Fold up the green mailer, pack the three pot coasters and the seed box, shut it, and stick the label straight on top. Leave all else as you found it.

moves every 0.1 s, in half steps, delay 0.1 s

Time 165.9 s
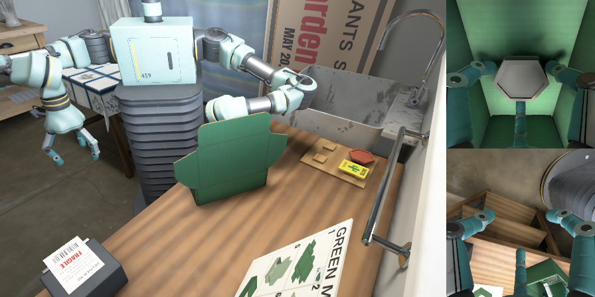C537 R399613395500600500571500570085t500449646i544525647m456525647e333564417 L503644405500600500579500438083t500550647i543475647m458476647e563586440

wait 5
L499492501
L499470501
L499438501
L501404501
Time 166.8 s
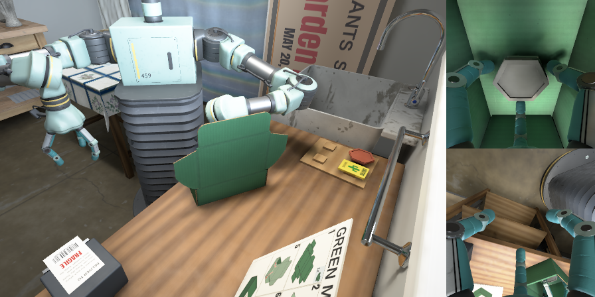C537 R399613395500600500571500570085t500449646i544525647m456525647e333564417 L503644405500600500579500438087t500552647i545474646m456475647e563586440

L505384506
L525390518500492500500
L548410532500482500500
L581440553500468500500
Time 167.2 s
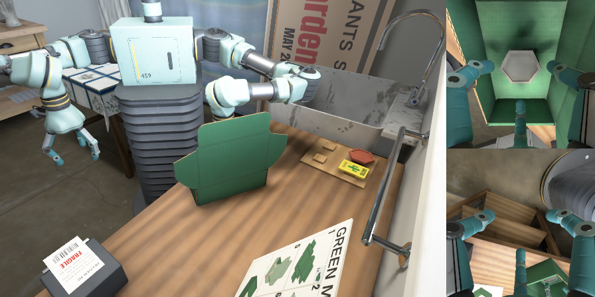C537 R399613395500600500571500570085t500449646i544525647m456525647e333564417 L503629405500600500579500439087t500552647i545474646m456475647e564577439

L612466571500456500500
L635482585500448500500
L648490592500444500500m499499500
L655492591500440500500
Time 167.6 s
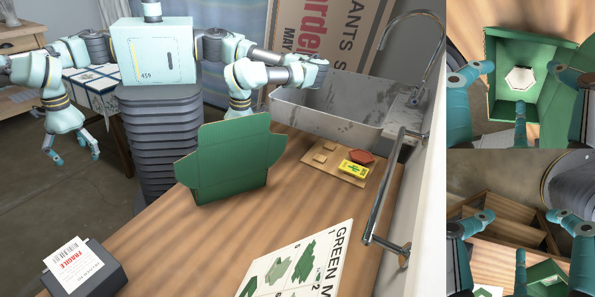C537 R399613395500600500571500570085t500449646i544525647m456525647e333564417 L517622413500600500589500454087t500552647i545474646m456475647e575573453

L661492583500440500500
L666494570500438500500
L673496555501438499500
L675498537501438499500
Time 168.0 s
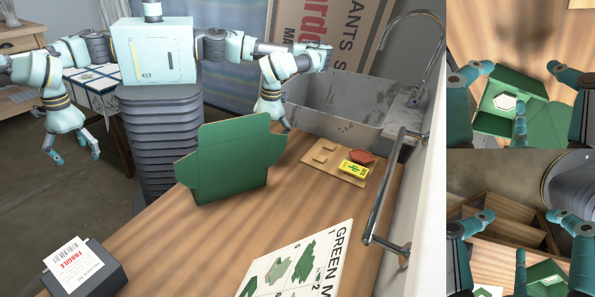C537 R399613395500600500571500570085t500449646i544525647m456525647e333564417 L541621426499600500599501484087t500552647i545474646m455474647e586570480

L680498521501438499500t500501500i501500500m499500500
L681500510500440497500
L682500503499440499500
L681500499499440499500
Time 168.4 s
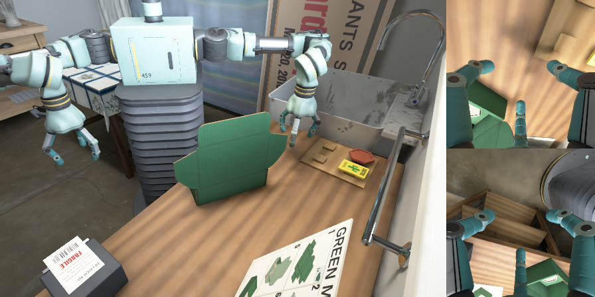C537 R399613395500600500571500570085t500449646i544525647m456525647e333564417 L568621430499600500599501516088t500552647i545474646m455474647e587565497

L683500497499440499500
L681504496500440497500
L678510496500440497500
L666528497500440497500
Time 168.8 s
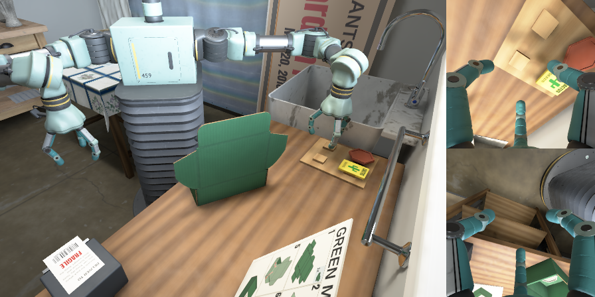C537 R399613395500600500571500570085t500449646i544525647m456525647e333564417 L595622429499600500589501545089t500552647i545474646m455474647e587565500

L650544497500444497500t500501500i501499500
L620556498500452497500
L591556498500462497500
L555542498500474497500e496516455
